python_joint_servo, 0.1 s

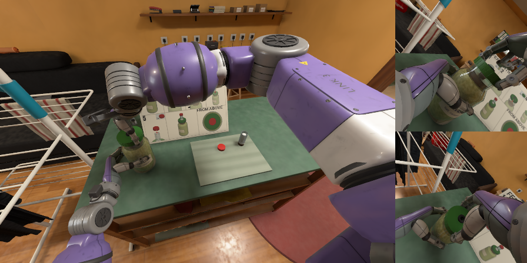R joints 123 21 -97 102 -119 66 -113, 531 57 177, 0 0 -100, 92 39 0, 73, tips 15 6 125, 24 94 125, 7 94 125, -10 41 63. L joints 20 11 -11 113 31 -22 65, 529 64 91, 50 -85 -14, -86 -50 0, 90, tips 15 3 125, 21 -102 125, 4 -101 126, -13 -100 122. Torso joints 426. Base. Head -23 44. Camera 164 -31 492, 66 -27 -70, -38 -92 0
right.servo_j([2.144, 0.362, -1.699, 1.783, -2.073, 1.152, -1.972])
right.gripper.move(0.073)
right.move_thumb(0.015, 0.006, 0.125)
right.move_index(0.024, 0.094, 0.125)
right.move_middle(0.007, 0.094, 0.125)
right.move_ring(-0.010, 0.041, 0.063)
left.servo_j([0.356, 0.195, -0.191, 1.964, 0.539, -0.387, 1.128])
left.gripper.move(0.090)
left.move_thumb(0.015, 0.003, 0.125)
left.move_index(0.021, -0.102, 0.125)
left.move_middle(0.004, -0.101, 0.126)
left.move_ring(-0.013, -0.100, 0.122)
torso.move(0.426)
base.move(0.000, 0.000, 0.000)
head.move(-0.395, 0.775)

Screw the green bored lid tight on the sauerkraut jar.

right.servo_j([2.153, 0.216, -1.702, 1.725, -2.112, 1.480, -1.488])
right.gripper.move(0.058)
right.move_thumb(0.016, 0.032, 0.122)
right.move_index(0.023, 0.077, 0.125)
right.move_middle(0.006, 0.076, 0.123)
right.move_ring(-0.010, 0.041, 0.060)
left.servo_j([0.356, 0.192, -0.189, 1.964, 0.538, -0.389, 1.130])
left.gripper.move(0.075)
left.move_thumb(0.018, -0.059, 0.113)
left.move_index(0.020, -0.076, 0.128)
left.move_middle(0.004, -0.078, 0.125)
left.move_ring(-0.012, -0.088, 0.124)
head.move(-0.393, 0.773)
